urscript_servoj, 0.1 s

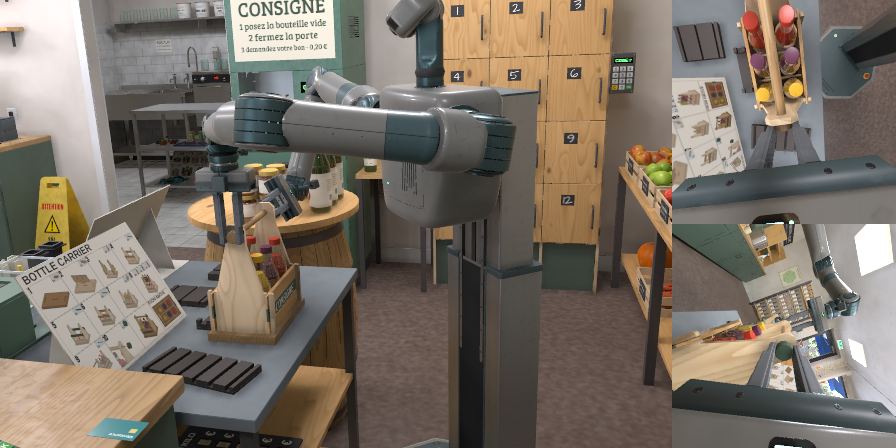R joints 23 104 -87 123 39 59 127, 344 -375 271, 59 81 0, 37 -28 89, 31. L joints 101 -5 -98 92 -79 81 -31, 493 -167 271, -1 -1 -100, -81 59 0, 29. Torso joints 747. Base. Camera 816 1316 724, -35 -89 -28, -92 38 -5
servoj([0.4031, 1.8108, -1.5098, 2.1543, 0.6797, 1.0296, 2.2120]) # right
rq_move(194) # right
servoj([1.7587, -0.0795, -1.7069, 1.6018, -1.3801, 1.4060, -0.5441]) # left
rq_move(198) # left
set_torso([0.747])
set_base([0.000, 0.000, 0.0000])

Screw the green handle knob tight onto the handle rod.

servoj([0.4010, 1.8138, -1.5068, 2.1582, 0.6799, 1.0233, 2.2246]) # right
rq_move(154) # right
servoj([1.7583, -0.0808, -1.7068, 1.5979, -1.3786, 1.4076, -0.5467]) # left
rq_move(156) # left
set_base([0.000, 0.000, 0.0003])
